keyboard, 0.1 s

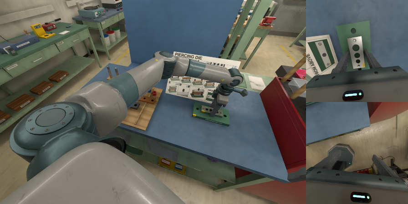R 466 410 16, 0 100 0, 74 0 -67, 128. L 375 602 455, 0 100 0, -34 0 -94, 61. Base. Head 42 48. Camera 642, 0 75 66, 100 0 0

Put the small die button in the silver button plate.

L> r8
